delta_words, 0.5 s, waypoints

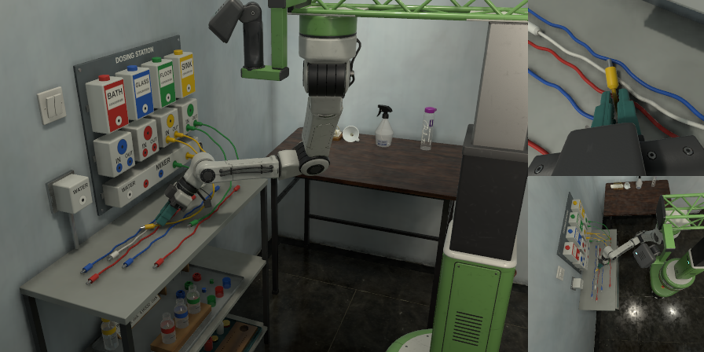R -345 813 1508, -64 74 -21, -31 0 95, 10. Base. Camera 842, -1 40 91, 100 2 0

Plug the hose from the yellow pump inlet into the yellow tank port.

R left 2 down 7 tipaway 0 open 24
